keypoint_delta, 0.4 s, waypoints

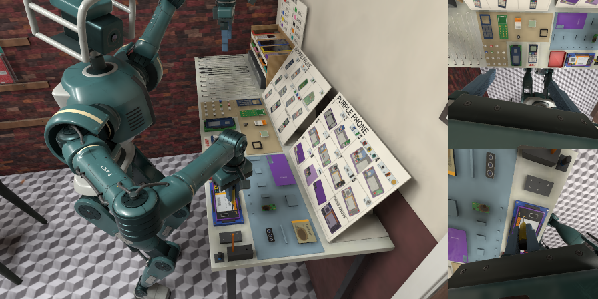R 12 680 578, 0 100 0, -83 0 -56, 13. L 2 375 1029, 0 100 0, -11 0 -99, 110. Base. Camera 776, -1 65 76, 100 2 0

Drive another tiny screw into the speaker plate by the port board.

R499504500492500475508500525 L501501500500500500500500500 B500500500
